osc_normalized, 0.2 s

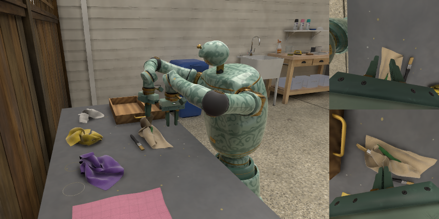R 516 -113 111, 7 0 -100, -57 82 -4, 2. L 453 96 132, 0 0 -100, 100 0 0, 30. Base. Camera 821 1053 563, -31 -89 -33, -94 33 0

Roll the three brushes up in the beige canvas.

[0.007, 0.006, -0.029, -0.001, 0.002, 0.020, 0.94, 0.000, 0.000, 0.000, 0.000, 0.000, 0.000, 0.46, 0.000, 0.000, 0.000]
